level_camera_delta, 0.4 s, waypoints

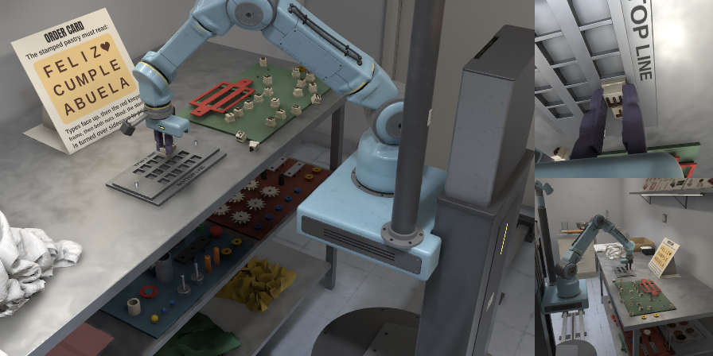R -267 851 1456, -1 100 0, -85 -1 53, 17. Base. Camera 1739, -1 55 84, 100 1 0

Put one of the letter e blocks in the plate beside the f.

R500505500500500500493 B500500500
